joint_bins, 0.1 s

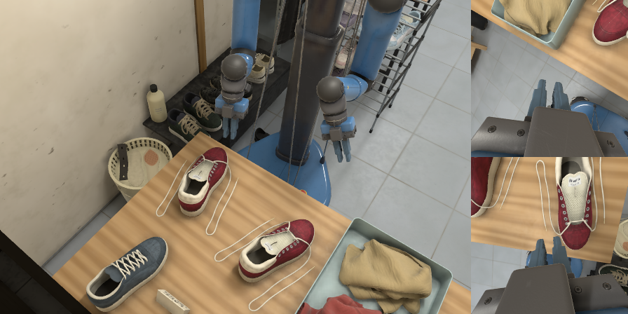R joints -21 4 128 0 -110 12, 458 -73 1020, 34 13 -93, 16 -98 -8, 14. L joints -11 -13 140 -35 -110 1, 371 283 1024, 28 49 -82, 21 -87 -45, 14. Torso joints 742. Base. Camera 1194 322 2039, -53 -27 -81, -47 88 2

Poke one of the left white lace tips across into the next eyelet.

128 128 128 128 128 128 39 128 128 128 128 128 128 38 128 128 128 126
